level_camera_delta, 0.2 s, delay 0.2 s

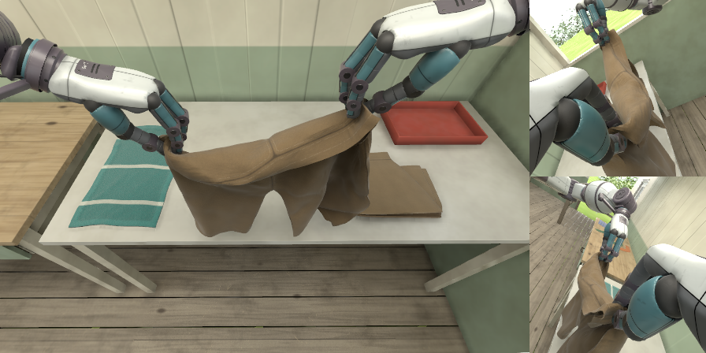R 147 224 303, -30 95 5, -94 -30 17, 0, tips 17 53 151, 26 69 154, 6 71 156. L -170 302 303, 25 97 4, -95 25 -18, 0, tips 22 -51 151, 26 -72 154, 6 -68 153. Base. Head 0 52. Camera 715, 0 79 61, 100 0 0

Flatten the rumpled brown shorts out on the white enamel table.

R500499500500500500500t509530486i503476490m501488494 L500500500500500500500t504472487i502524490m500507496 B500500500 E500499
